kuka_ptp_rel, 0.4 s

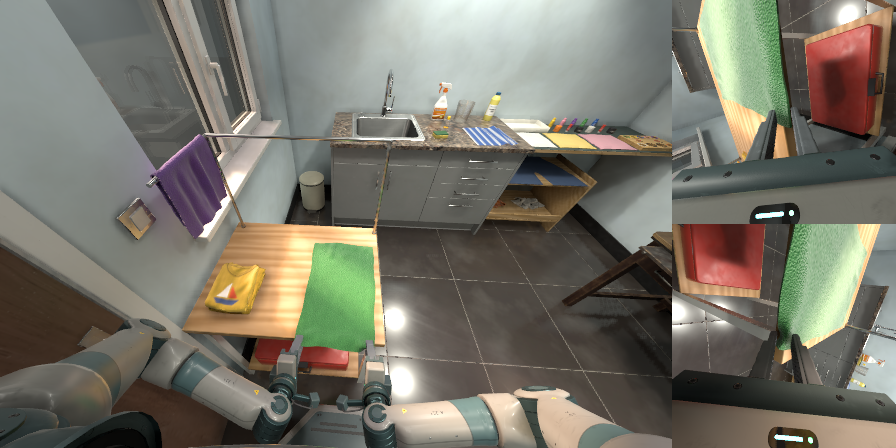R joints 20 28 -100 113 -36 -91 10, 373 -88 809, 79 0 -62, 62 1 79, 24. L joints 32 34 -116 116 -32 -93 23, 373 148 808, 78 -1 -62, -62 1 -78, 25. Torso joints 902. Base. Head 4 45. Camera 134 6 1630, 70 5 -71, 7 -100 0

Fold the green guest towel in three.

R: PTP_REL {A1 0.02, A2 -0.02, A3 0.03, A4 0.08, A5 0.03, A6 -0.06, A7 -0.08}
L: PTP_REL {A1 0.53, A2 -0.16, A3 -0.71, A4 0.16, A5 0.25, A6 -0.40, A7 0.43}
